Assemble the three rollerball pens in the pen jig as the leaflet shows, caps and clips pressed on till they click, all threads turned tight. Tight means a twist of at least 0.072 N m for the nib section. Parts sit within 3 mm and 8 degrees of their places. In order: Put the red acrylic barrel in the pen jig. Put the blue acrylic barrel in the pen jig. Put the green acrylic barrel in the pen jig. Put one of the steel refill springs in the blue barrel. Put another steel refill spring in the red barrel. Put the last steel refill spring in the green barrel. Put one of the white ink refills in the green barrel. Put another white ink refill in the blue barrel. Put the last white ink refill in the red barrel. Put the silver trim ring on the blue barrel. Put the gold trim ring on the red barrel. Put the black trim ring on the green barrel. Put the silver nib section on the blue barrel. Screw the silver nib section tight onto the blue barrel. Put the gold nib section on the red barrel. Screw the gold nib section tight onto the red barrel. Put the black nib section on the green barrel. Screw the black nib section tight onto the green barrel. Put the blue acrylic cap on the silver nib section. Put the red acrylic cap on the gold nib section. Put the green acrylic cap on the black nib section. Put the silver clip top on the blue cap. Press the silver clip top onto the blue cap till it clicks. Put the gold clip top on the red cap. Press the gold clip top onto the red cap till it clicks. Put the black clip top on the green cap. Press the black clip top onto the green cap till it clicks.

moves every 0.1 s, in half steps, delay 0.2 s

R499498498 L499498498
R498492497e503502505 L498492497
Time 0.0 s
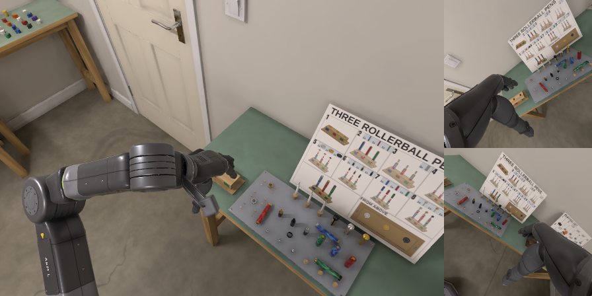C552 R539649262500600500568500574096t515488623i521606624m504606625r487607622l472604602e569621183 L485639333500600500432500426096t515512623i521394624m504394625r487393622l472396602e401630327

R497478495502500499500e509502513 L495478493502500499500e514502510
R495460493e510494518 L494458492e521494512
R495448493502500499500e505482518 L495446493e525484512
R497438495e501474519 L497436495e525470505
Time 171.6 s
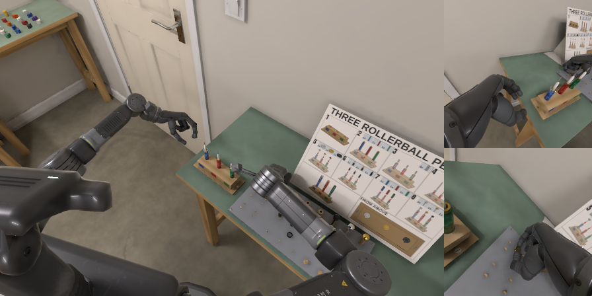C552 R527715379500600500549500587004t518532606i518560608m507544567r490540559l479539554e558663290 L456701423542575449423500436030t515475624i523431625m506431625r490460566l479461560e373666369

R496462501500496500500
R486448505500490500500m500501498r500501499l500501499
R468432510502484499500
R443424520502476499500
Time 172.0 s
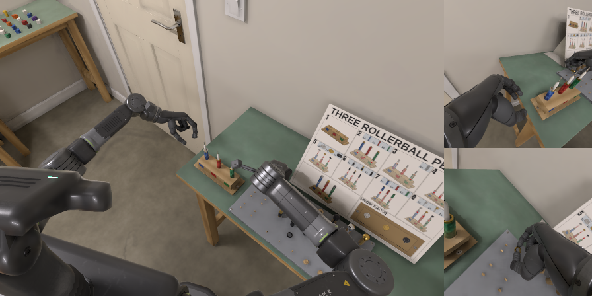C552 R527709379500600500548500588004t518532606i518560608m507544564r490541557l479540552e559661290 L456701423543575449423500436030t515475624i523431625m506431625r490460566l479461560e373666369

R424426528503470501500r499501499l500501499e485480549
R412430534503468501500e479478558
R409432533504468499500
R407432535504468499500
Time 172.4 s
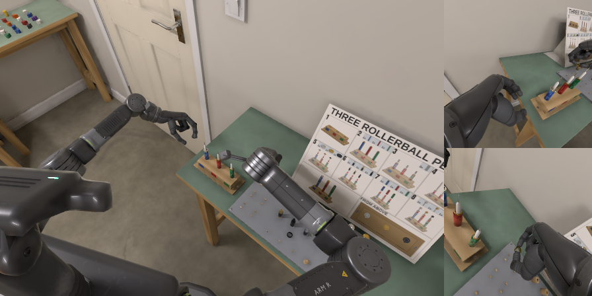C552 R516696383500600501533499595005t518532606i518560608m507545563r490542556l478542551e558658296 L456701423542575449423500436030t515475624i523431625m506431625r490460566l479461560e372666369

R411432532502468499500
R409434533503468501500
R409436533504468499500
R422462527504470499500
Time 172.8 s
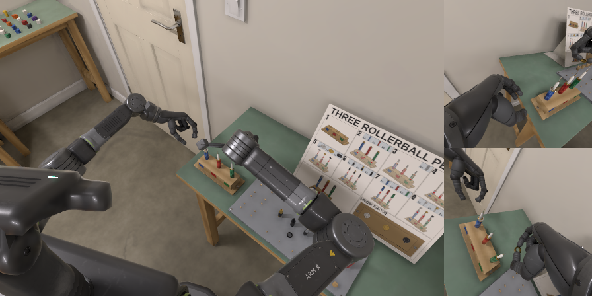C552 R498683390501600503512497599005t518532606i518560608m507545563r490542556l478542551e552654308 L456701423543575449423500436030t515475624i523431625m506431625r490460566l479461560e372666369

R443502520503474501500e478498527
R468538510503480501500
R488548503
R497542499
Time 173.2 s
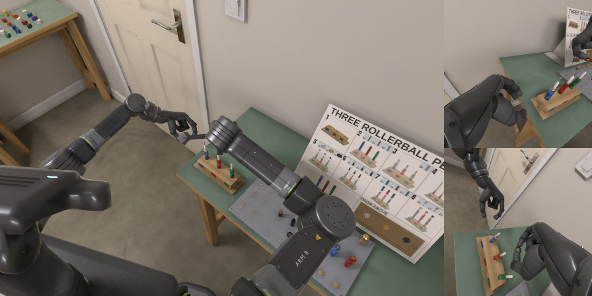C552 R485679395500600505493495600005t518532606i518560608m507545563r490542556l478542551e545651317 L456701423543574449423500436030t515475624i523431625m506431625r490460566l479461560e372666369

R501532497
R502522496
R501510497
hold
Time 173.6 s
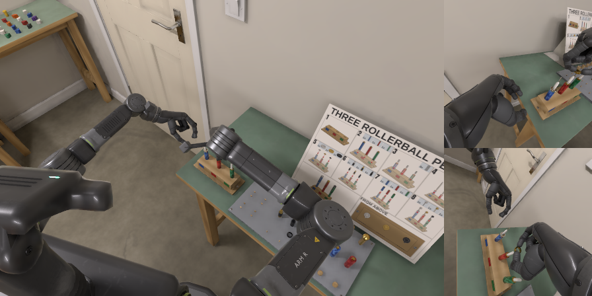C552 R484687395500600506490494599005t518532606i518560608m507545563r490542556l478542551e545655316 L456701423543575449423500436030t515475624i523431625m506431625r490460566l479461560e372666369

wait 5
R499500498502500499500
R498500497503500498500
R498502497505500497500
R498502497505500497500
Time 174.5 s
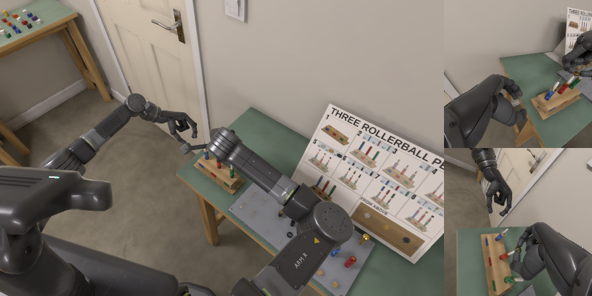C552 R484688396500600506490494599005t518532606i518560608m507545563r490542556l478542551e545656316 L456701423543575449423500436030t515475624i523431625m506431625r490460566l479461560e372666369

R499506496508500497500
R499508496511500498500
R502516496516500501500i501493496r500501500
R499520496521500502500t499502499
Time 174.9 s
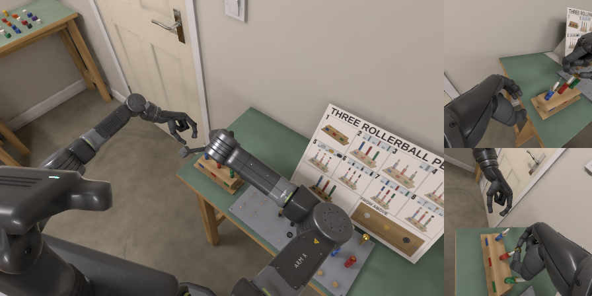C552 R483689395502599510490490599005t518532606i518560608m507545563r490542556l478542551e545657315 L456701423543575449423500436030t515475624i523431625m506431625r490460566l479461560e372666369

R501524494526500502500
R500524493526500502500
R501520494521500502500i501494497
R499514496514500503500t499501498i501496498m500500501r500500501l501499501
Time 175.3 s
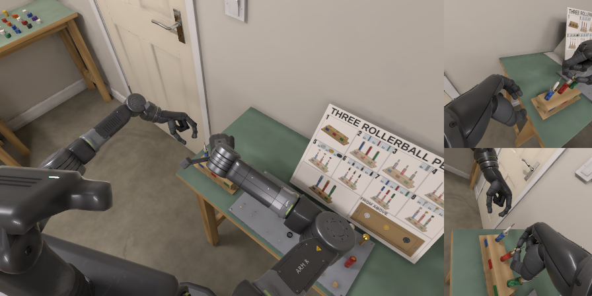C552 R484693395501597522490478597005t518532607i518559608m507545563r490543556l478542551e547662311 L456701423543575449423500436030t515475624i523431625m506431625r490460566l479461560e372666369

R499506498508500502500m500499503r500499502l501499503
R499504498m500499504r500499503
R498502501l500499503
hold
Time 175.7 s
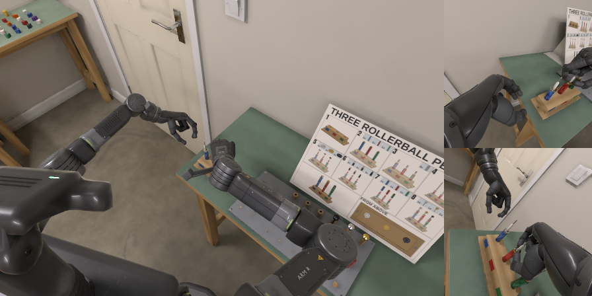C552 R484696395500595532490468594005t517531607i518559608m507545564r490542557l478541552e548667306 L456701423543575449423500436030t515475624i523431625m506431625r490460566l479461560e372666369

R499500503494500499500
R499498503486500497500
R499498503474500498500
R499500503466500497500e486462539
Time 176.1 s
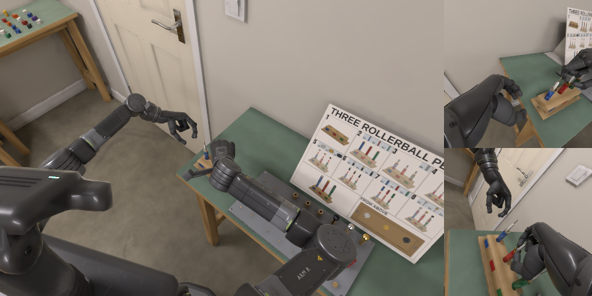C552 R484697396500595532490468594005t517531607i519559608m507544567r490542559l478540554e547667307 L456701423543575449423500436030t515475624i523431625m506431625r490460566l479461560e372666369

R498500501462500497500m500500501r500500501
R498500501463500496500
R499502498474500498500
R501502497487500499500
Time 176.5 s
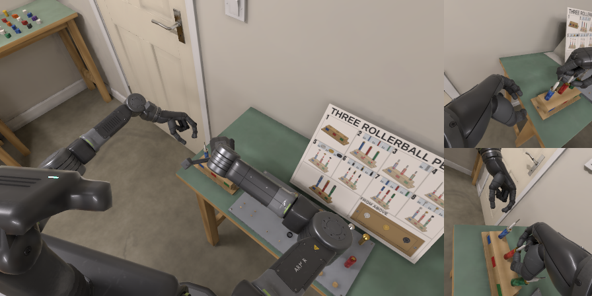C552 R484697396502599513490487599005t517531607i519559608m507544567r490542560l478540554e545661313 L456701423543575449423500436030t515475624i523431625m506431625r490460566l479461560e372666369

hold
hold
hold
hold
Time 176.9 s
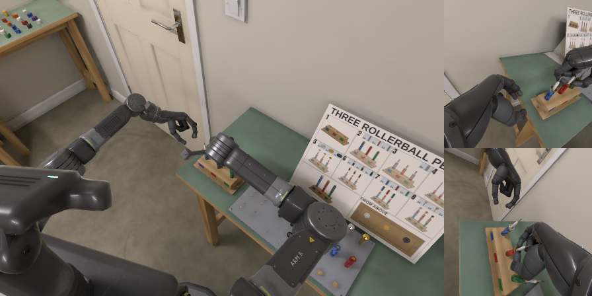C552 R483698395503600501490500599005t517531606i519559608m507544568r490542560l478540555e543659317 L456701423543575449423500436030t515475624i523431625m506431625r490460566l479461560e372666369

hold
hold
R501500497
hold
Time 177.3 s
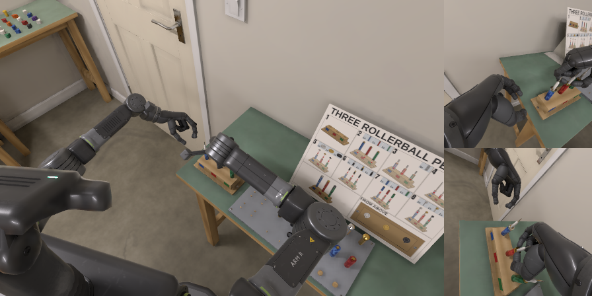C552 R484698395503600501490500599005t517531606i519559608m507544568r490542560l478540555e543659317 L456701423543575449423500436030t515475624i523431625m506431625r490460566l479461560e372666369

hold
R501500497499504498500t500501500i500498500
R501500497499506498500t500500501i500499500
R501498497500508500500t500499500i500501500
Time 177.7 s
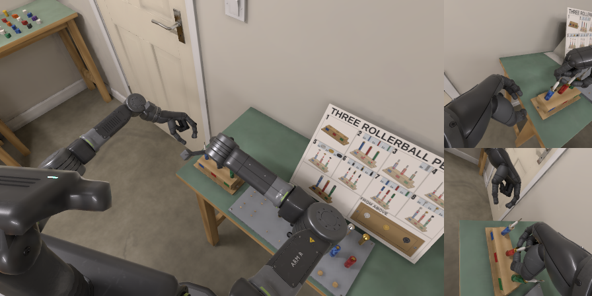C552 R484698395503600501490500599005t517531606i519559608m507544568r490542560l478540555e543659317 L456701423543575449423500436030t515475624i523431625m506431625r490460566l479461560e372666369

R502496499500506500500t500497500i500502499
R500482500t500496500i500503499
R499464498t500496500i500503500
R499442498t500496500i499507500m500500503r500500502l500500502
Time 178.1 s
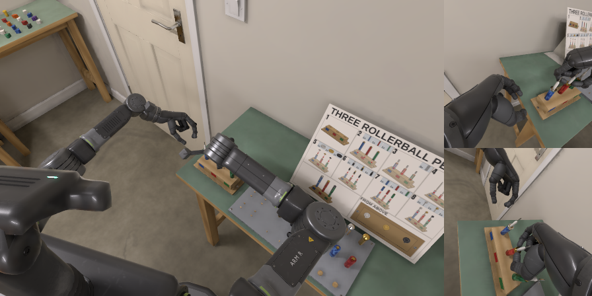C552 R484698395503600500494500600006t517531606i518560608m507544568r490542560l478540555e542659317 L456701423543575449423500436030t515475624i523431625m506431625r490460566l479461560e372666369

R499434496500502500500t500498500m500500505r500498503
R509428489500514500500r500498503
R517436476501526502500m499500503r500499503l501500502
R538460457501536502500m499500502e523480484
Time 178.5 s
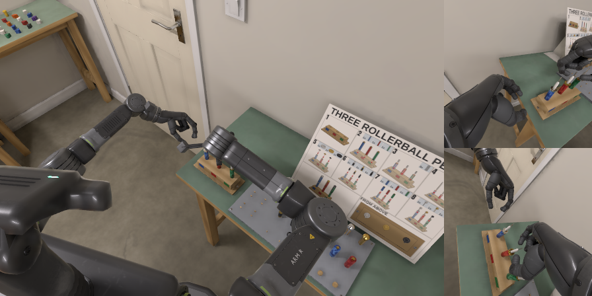C552 R484689395503600500495500600014t517526606i518567608m507544570r490541562l478540556e542655319 L456701423543575449423500436030t515475624i523431625m506431625r490460566l479461560e372666369

R551490441500538500500r500500502
R564512427500542500500m500500501l500500501
R564518424500542500500r500500501
R564520424498542501500
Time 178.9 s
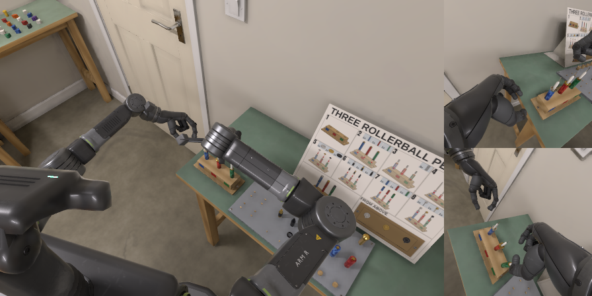C552 R490681388502600500515499599015t517526606i517568608m506544574r490540565l479540558e546651316 L456701423543574449423500436030t515475624i523431625m506431625r490460566l479461560e372666369

R564520424498542501500l500499501
R564522424498542501500e534506443
R564520424500542500500e533502441
R564520424500542500500l501500500
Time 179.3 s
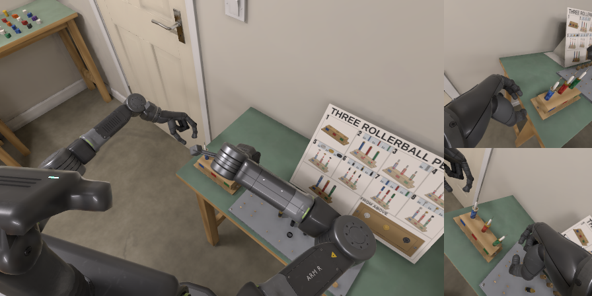C552 R502685374501600500542500591015t517526606i517568608m506544574r490540566l478540559e554654305 L456701423543575449423500436030t515475624i523431625m506431625r490460566l479461560e372666369

R563520425500542500500
R563520425498542501500
R564520424498544501500
R564520424500544500500
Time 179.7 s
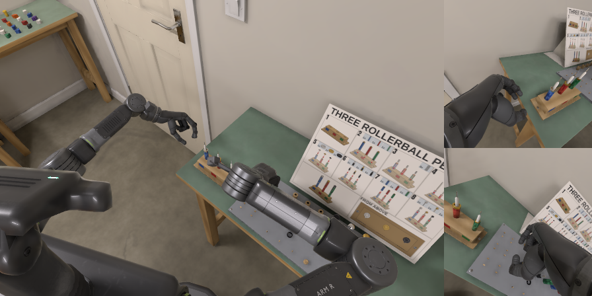C552 R515689360501600500566499575015t517526606i517568608m506544574r490540566l479539559e560655293 L456701423543575449423500436030t515475624i523431625m506431625r490460566l479461560e372666369

R564520424499542498500
R562522428499542498500
R557528432500540500500e515486434
R543544446500538500500e509494453
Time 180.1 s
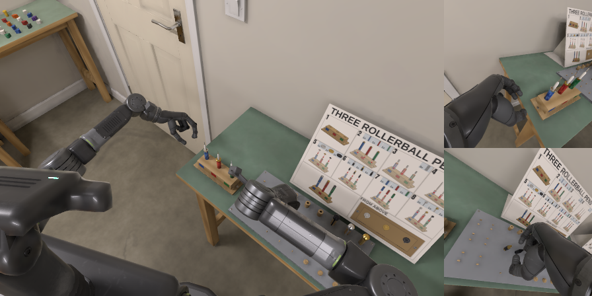C552 R528694346500600500584500554015t517526606i517568608m506544574r490540566l479539559e565655280 L456701423543575449423500436030t515475624i523431625m506431625r490460566l479461560e373666369

R528560464500532500500
R513562484500520500500
R504554492
R499540498
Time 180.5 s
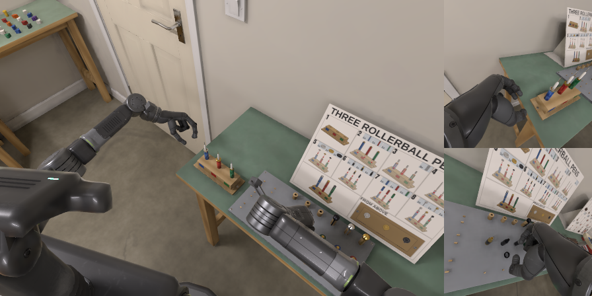C552 R537702335500600500595500531015t517526606i517568608m506544574r490540566l479539559e567654270 L456701423542575449423500436030t515475624i523431625m506431625r490460566l479461560e373666369

R497530499
R497516499
R499504498
hold
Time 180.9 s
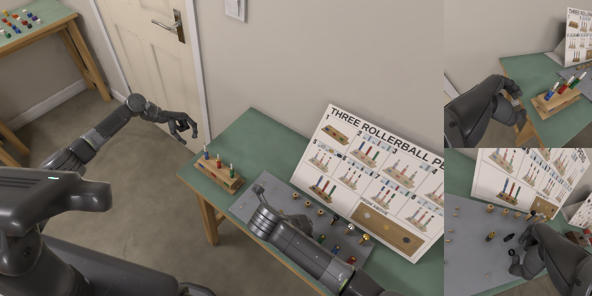C552 R538711334500600500596500527015t517526606i517568608m506544574r490540566l479539559e566657269 L456701423542575449423500436030t515475624i523431625m506431625r490460566l479461560e373666369

hold
hold
hold
R497506499
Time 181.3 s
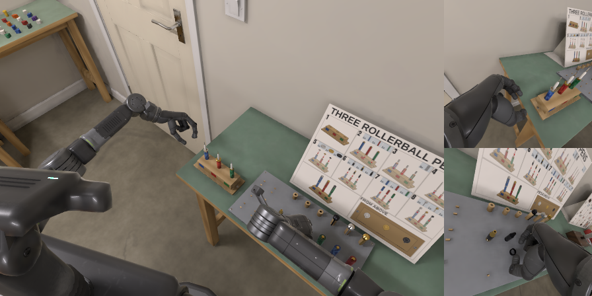C552 R538712335500600500596500528015t517526606i517568607m506544574r490540566l479539559e566658269 L456701423542575449423500436030t515475624i523431625m506431625r490460566l479461560e373666369

R497512499498502501500i499500501
R497518499
R499518498
R499518498
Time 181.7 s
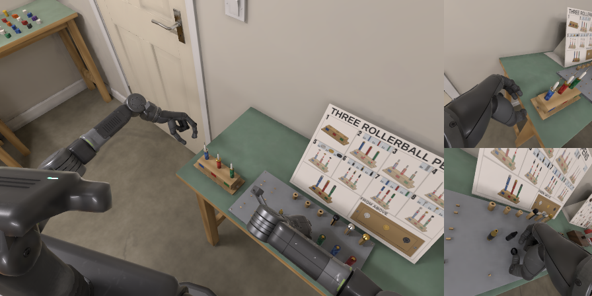C552 R537713335500600500596500527015t517526606i517568608m506544574r490540566l479539559e565658269 L456701423543575449423500436030t515475624i523431625m506431625r490460566l479461560e373666369

R501512497
hold
R502502496i499501499m500500501
hold
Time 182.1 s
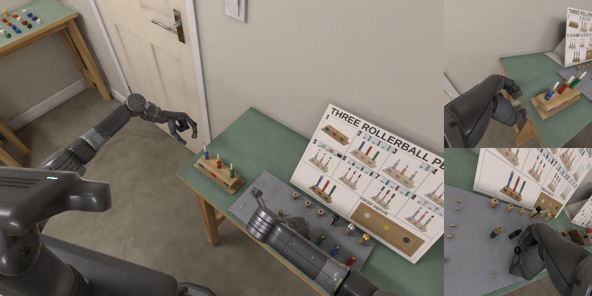C552 R537716335500600499596500527015t517526606i517568608m506544574r490540566l479539559e565660270 L456701423543575449423500436030t515475624i523431625m506431625r490460566l479461560e373666369

hold
hold
Rt500505500i500496501
hold
Ri501495500
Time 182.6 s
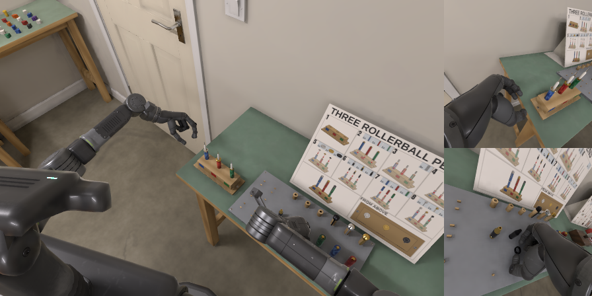C552 R537716335500600500596500527014t517526606i517568607m506543574r490540566l479539559e565660270 L456701423543575449423500436030t515475624i523431625m506431625r490460566l479461560e373666369

Ri501495500
R501500497i501495500
Rt500502500i500495500
R501500497500500500500t500503500i500495500
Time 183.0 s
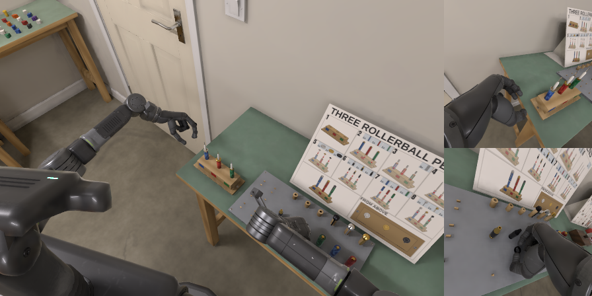C552 R537717335500600499596500527008t517530607i518563608m506543574r490540566l479539559e565660269 L456701423543575449423500436030t515475624i523431625m506431625r490460566l479461560e373666369

Rt500502500i500499500
Rt500501498i500498498m500500499
Rt501503498i501496498m500500497r500500497l500500498
hold
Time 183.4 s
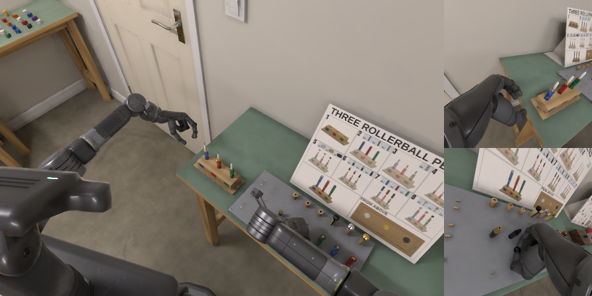C552 R537717335500600499596500527005t517531607i518559608m506543574r490540566l479539559e565660269 L456701423543575449423500436030t515475624i523431625m506431625r490460566l479461560e373666369

Rt500504499m500500497r500500497l501500497
Rt500504498i501494497m500500497r500500497
Rm500500497r500500497l501501498
R500494500m500500497r500500497l500500498
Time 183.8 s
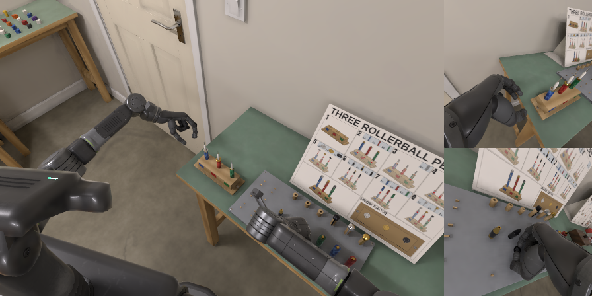C552 R537717335500600499596500527004t518532606i519559608m506543571r490540563l479539557e565660269 L456701423543575449423500436030t515475624i523431625m506431625r490460566l479461560e373666369

R499486498
R499476498t499503499i500495498m500500497r500501497l500500498
R497472499t499501499i500496499m500501498r500501498
R498470501m500501499r500502499l500501499
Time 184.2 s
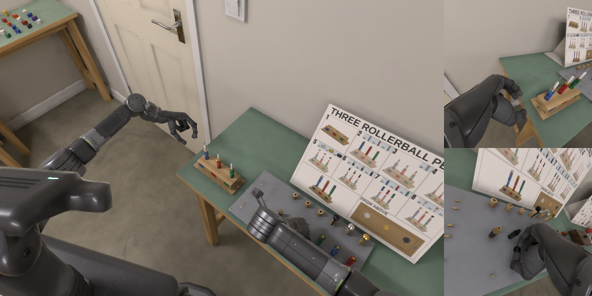C552 R538716335500600499596500527004t518532607i519559608m506543567r490540560l479539555e565659269 L456701423542575449423500436030t515475624i523431625m506431625r490460566l479461560e373666369

R497472499m500501501r500501501l500501501
R499472498i501497498m500500502
R499472498
R497472499
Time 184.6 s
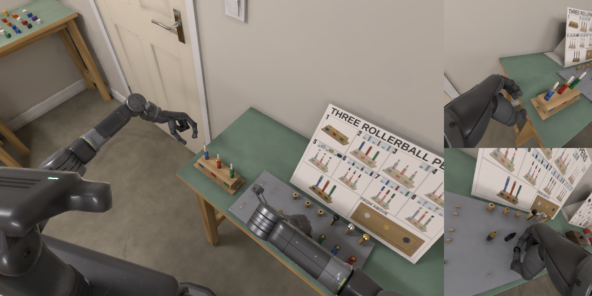C552 R537711335500600499596500527004t517532607i518559609m506544566r490541559l478540553e565658269 L456701423542575449423500436030t515475624i523431625m506431625r490460566l479461560e373666369

R497470499500498500500
R495462503500490500500e505480504
R489448512502480499500
R478444525502470499500
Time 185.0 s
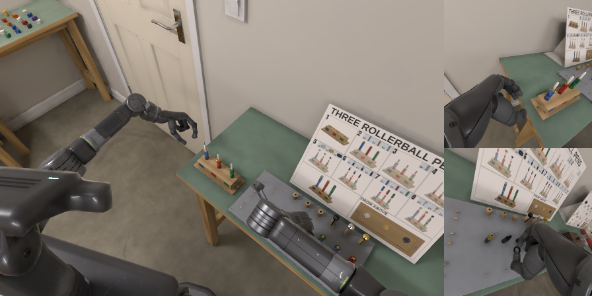C552 R537706335500600499596500527004t517532607i519559608m506544567r490541559l478541554e566656270 L456701423542575449423500436030t515475624i523431625m506431625r490460566l479461560e373666369

R466450538501464497500
R455460551501460497500
R450464558502458499500
R449468559502456499500
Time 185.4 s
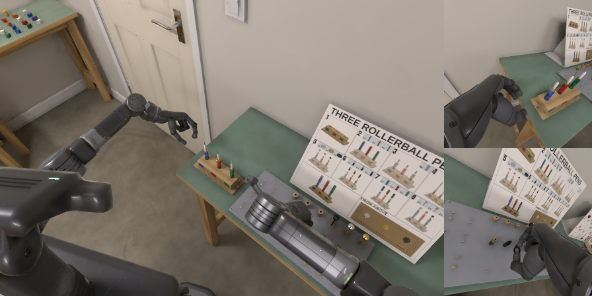C552 R534697339501600500590499543004t517532607i519559608m506544567r490541559l478541554e567653272 L456701423542575449423500436030t515475624i523431625m506431625r490460566l479461560e372666369

R448470558502456499500
R448470558502458499500
R449470559503458501500e487494545
R449470559503458501500e489488544
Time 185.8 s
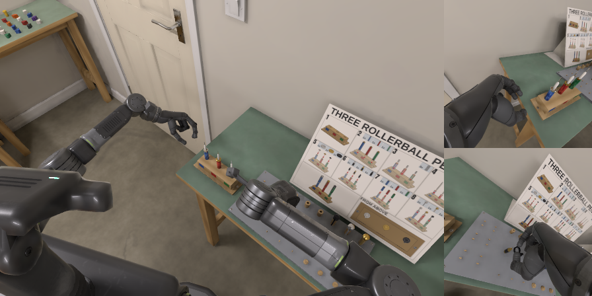C552 R524691350502600501574498567004t517532607i519559608m506544567r490541559l478541554e564654282 L456701423542575449423500436030t515475624i523431625m506431625r490460566l479461560e373666369

R449470559503458501500
R450470558503458501500
R450468558503458501500
R450468558504456499500
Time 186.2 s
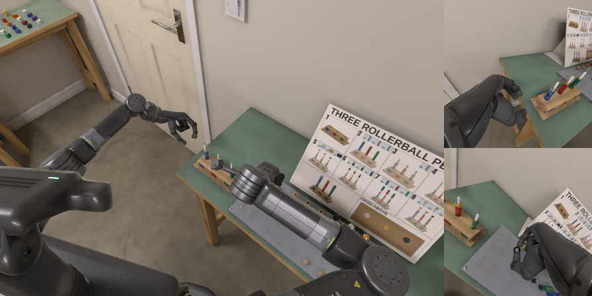C552 R515685362502600502552498585004t517532607i519559608m506544567r490541559l478541554e562652291 L456701423543575449423500436030t515475624i523431625m506431625r490460566l479461560e372666369

R449468557504458499500r500500501
R449472557503458501500
R449474557503458501500t500502498i500496498
R457490551503458501500
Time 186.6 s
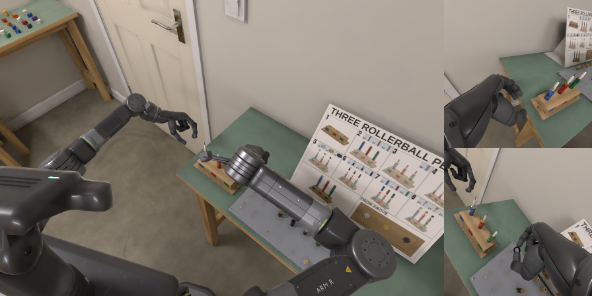C552 R505680374501600504526496596004t517532607i519559608m506544567r490541560l478541554e558651299 L456701423543575449423500436030t515475624i523431625m506431625r490460566l479461560e372666369

R468512539503460501500r500500499
R480534524503470501500t500503498m500500499l500500499
R490548510503482501500i501495498m500500498r499501498
R496546501503492501500t500504498l500500498e500516490
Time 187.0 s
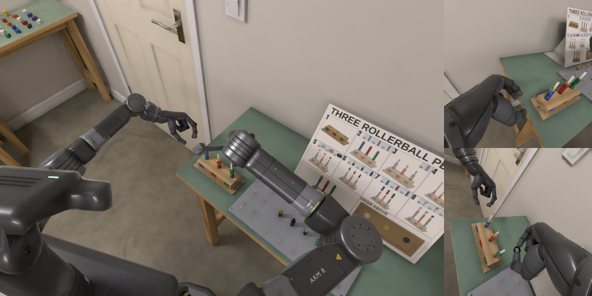C552 R497678384500600505499495600004t517532607i518559608m506544567r490541560l478541554e554651306 L456701423543575449423500436030t515475624i523431625m506431625r490460566l479461560e372666369

R501538497t500502498i501496498
R501522497500500500500t500501498i501497498l501500500
Rm500500501r500499501l501500501
R499500498t500501499m500500502l501500502
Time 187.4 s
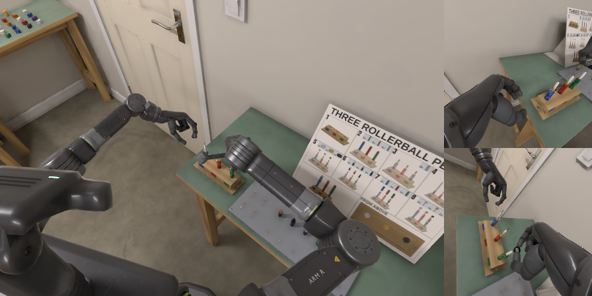C552 R495686385499600506490494599004t517532607i518559608m506544565r490542558l478541553e554654304 L456701423543575449423500436030t515475624i523431625m506431625r490460566l479461560e372666369

Rr500499501
hold
hold
hold
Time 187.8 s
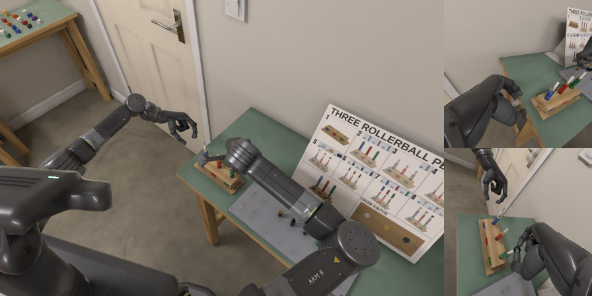C552 R495688385499600505490495599004t518532607i519559608m506544567r490541560l479541554e554655304 L456701423543575449423500436030t515475624i523431625m506431625r490460566l479461560e372666369

hold
R497502499501500502500
R497504499502500503500
R497508499507500503500
R501508497510500500500
